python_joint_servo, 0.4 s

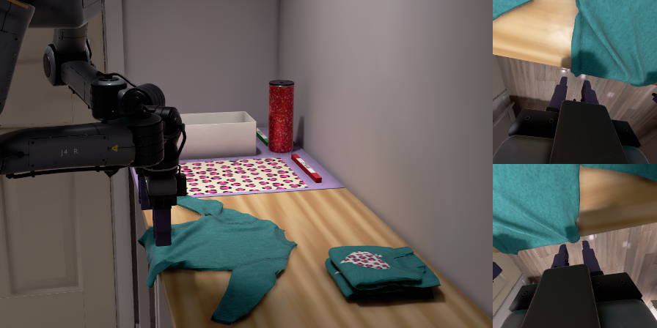R joints -23 10 -28 118 -43 -94 63, 206 -75 69, 1 0 -100, 16 -99 0, 30. L joints -18 31 -58 125 39 -90 34, 162 116 71, 0 0 -100, 19 -98 0, 30. Torso joints 625. Base. Camera 298 -1395 595, 5 96 -28, 100 -5 1
right.servo_j([-0.405, 0.173, -0.488, 2.063, -0.745, -1.637, 1.101])
right.gripper.move(0.030)
left.servo_j([-0.316, 0.541, -1.009, 2.182, 0.689, -1.567, 0.595])
left.gripper.move(0.030)
torso.move(0.625)
base.move(0.000, 0.000, 0.000)

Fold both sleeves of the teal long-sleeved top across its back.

right.servo_j([-0.507, -0.025, -0.246, 2.228, -0.717, -1.787, 0.842])
left.servo_j([-0.312, 0.639, -0.946, 2.358, 0.771, -1.701, 0.591])
